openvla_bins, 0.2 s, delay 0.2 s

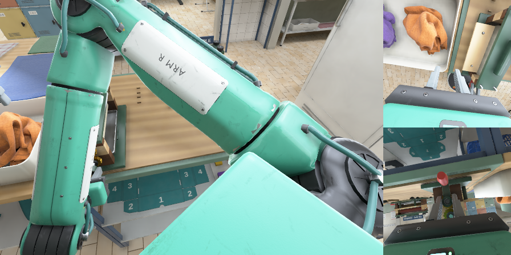R -272 126 514, -20 -28 94, -97 17 -16, 23. L -483 -65 459, -1 67 74, 98 -16 15, 34. Base. Head -44 47. Camera 534, 0 -68 -74

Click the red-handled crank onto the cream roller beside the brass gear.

127 126 130 128 128 128 1 128 128 128 128 128 128 78 128 128 128 128 128
